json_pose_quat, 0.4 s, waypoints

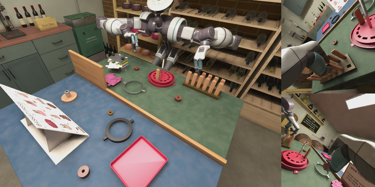R 654 107 194, 38 60 -71, 39 59 71, 24, tips 21 27 153, 22 89 154, 8 54 93. L 531 597 128, 3 29 -96, -99 -11 -7, 7, tips 22 -39 154, 24 -79 155, 9 -54 93. Base. Camera 1450 778 660, -58 -45 -67, -62 79 1
{"right": {"position": [0.654, 0.107, 0.194], "rotation": [0.107, 0.264, 0.885, 0.369], "gripper": 0.024, "thumb": [0.021, 0.027, 0.153], "index": [0.022, 0.089, 0.154], "middle": [0.008, 0.054, 0.093]}, "left": {"position": [0.531, 0.597, 0.128], "rotation": [0.122, -0.741, 0.655, 0.085], "gripper": 0.007, "thumb": [0.022, -0.039, 0.154], "index": [0.024, -0.079, 0.155], "middle": [0.009, -0.054, 0.093]}, "base": [0.000, 0.000, 0.000]}

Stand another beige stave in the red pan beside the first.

{"right": {"position": [0.655, 0.108, 0.195], "gripper": 0.023, "thumb": [0.022, 0.027, 0.153], "index": [0.022, 0.089, 0.155]}, "left": {"position": [0.531, 0.597, 0.116], "rotation": [0.117, -0.742, 0.656, 0.081], "gripper": 0.000, "thumb": [0.022, -0.048, 0.154], "index": [0.025, -0.071, 0.155]}}
